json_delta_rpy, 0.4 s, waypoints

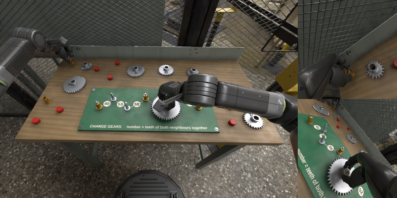R 397 -68 37, 1 -1 -100, 91 41 1, 19, tips 14 29 124, 24 62 125, 5 64 126, -10 43 56, -22 41 51. L 688 417 29, 9 0 -100, -100 -3 -9, 9, tips 15 -34 124, 24 -57 125, 5 -59 125, -10 -40 61, -21 -40 55. Base. Head 0 50. Camera 102 1 482, 59 0 -81, 0 -100 0

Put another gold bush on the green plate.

{"right": {"position": {"x": -1.0, "y": -0.1, "z": 1.0}, "grip": 0.24, "thumb": {"thumb_x": 1.0, "thumb_y": -2.5, "thumb_z": 0.1}, "index": {"index_x": 0.2, "index_y": 2.0, "index_z": 0.0}, "middle": {"middle_x": 0.0, "middle_y": 2.8, "middle_z": 0.1}, "ring": {"ring_x": -0.2, "ring_y": -0.6, "ring_z": -0.2}, "little": {"little_x": 0.3, "little_y": 0.0, "little_z": -0.1}}, "left": {"position": {"x": -25.9, "y": -27.0, "z": 61.2}, "rotation": {"roll": -0.1, "pitch": 0.4, "yaw": -1.8}, "grip": 0.00, "thumb": {"thumb_x": 0.0, "thumb_y": -10.0, "thumb_z": -3.0}, "index": {"index_x": -1.0, "index_y": 5.0, "index_z": -2.0}, "middle": {"middle_x": 0.4, "middle_y": 6.0, "middle_z": -3.1}, "ring": {"ring_x": 0.1, "ring_y": -0.9, "ring_z": -3.6}, "little": {"little_x": -0.3, "little_y": -0.8, "little_z": -3.1}}, "base": {"forward": -0.1, "left": 0.2, "turn_left": 0.0}}
